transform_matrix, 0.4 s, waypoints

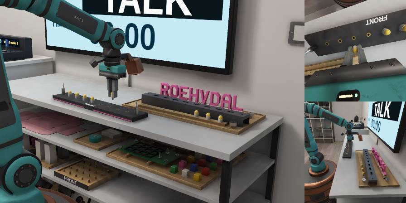R 457 166 69, 1 0 -100, -45 89 -1, 15. Base. Camera 14 -1197 416, 40 88 -25, 91 -41 3
matrix: -0.893 -0.451 0.008 0.457 -0.451 0.893 -0.004 0.166 -0.005 -0.007 -1.000 0.069; gripper: 0.015
base: 0.000 0.000 0.000

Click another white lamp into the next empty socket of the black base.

matrix: -0.896 -0.445 0.003 0.418 -0.445 0.896 0.003 0.199 -0.004 0.001 -1.000 0.055; gripper: 0.000
